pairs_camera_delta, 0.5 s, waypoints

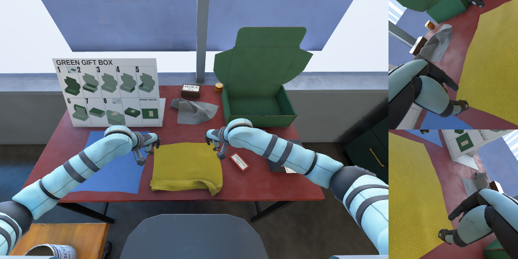R 71 67 701, 2 61 79, -64 -60 48, 11, tips 13 23 104, 12 56 105, 5 37 62. L -159 80 689, 0 60 80, -54 67 -51, 12, tips 13 -22 105, 13 -56 105, 5 -36 62. Base. Head 0 52. Camera 1464, 0 -58 -81

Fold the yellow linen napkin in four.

R: position x=+9 y=-16 z=+43 rotation rx=+1.6 ry=-7.6 rz=-8.4 grip=+1 thumb thumb_x=+0 thumb_y=-1 thumb_z=+0 index index_x=+1 index_y=+0 index_z=+0 middle middle_x=+0 middle_y=+0 middle_z=-1 | L: position x=-1 y=-9 z=+39 rotation rx=+1.5 ry=+6.4 rz=+7.2 grip=-1 thumb thumb_x=+0 thumb_y=+0 thumb_z=-1 index index_x=+0 index_y=+0 index_z=+0 middle middle_x=+0 middle_y=+0 middle_z=+0 | base forward=+0 left=+0 turn_left=+0.0
